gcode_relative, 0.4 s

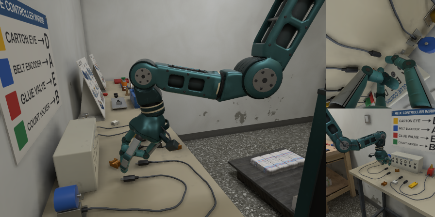R 525 -51 48, 50 3 -87, 86 6 50, 32, tips 0 29 106, 19 11 153, -19 11 153. Base. Camera 498 434 348, -13 -95 -30, -99 15 -3

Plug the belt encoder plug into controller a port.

G91 G1 X-14.5 Y0.8 Z-30.0 A0.0 B0.2 C-1.9 S32.0
